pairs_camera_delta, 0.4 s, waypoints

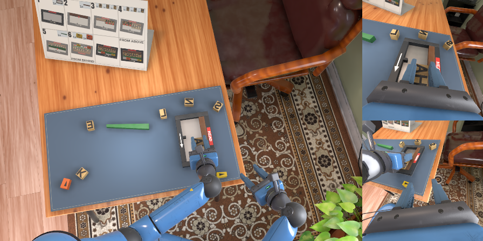R 238 183 1375, -46 -46 76, 83 -53 18, 46. L 65 75 1469, -13 -63 77, 99 -14 5, 33. Base. Camera 2211, 0 -32 -95

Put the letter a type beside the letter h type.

R: position x=+0 y=+0 z=+1 rotation rx=+0.2 ry=+0.3 rz=+0.4 | L: rotation rx=-0.1 ry=+0.1 rz=-0.2 grip=+15 | base forward=-1 left=+0 turn_left=+0.0
